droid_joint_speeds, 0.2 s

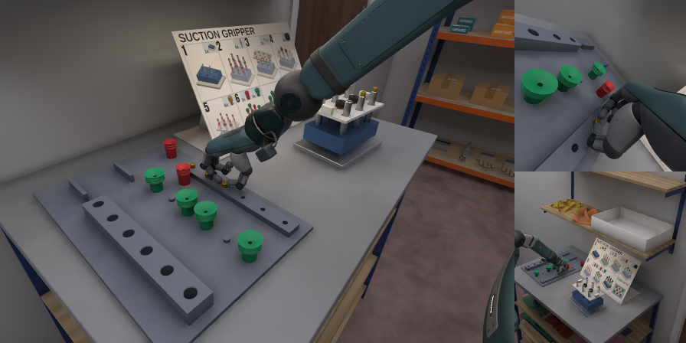R joints -19 25 111 3 0, 599 198 21, 5 2 -100, 95 32 6, 4, tips 18 32 106, 19 58 108, 6 44 74. Torso joints 480. Base. Camera 224 507 365, 57 -62 -54, -71 -70 5

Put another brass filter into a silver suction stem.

[0.00, 0.03, 0.00, -0.03, 0.00, 1.00, -0.002, 0.005, 0.000, -0.001, -0.008, 0.000, 0.000, 0.000, 0.000, 0.000, 0.000, 0.000, 0.00]
